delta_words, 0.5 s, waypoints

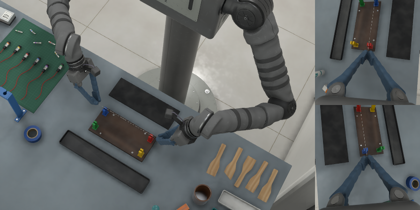R -160 1543 706, 32 84 -44, -50 -24 -83, 0. L 84 1543 558, -53 84 8, 51 24 83, 0. Camera 1614, 4 91 41, 100 -4 0

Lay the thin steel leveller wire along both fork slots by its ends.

R left 1 down 7 tipaway 0 open 1 L right 1 down 6 near 1 tipaway 0
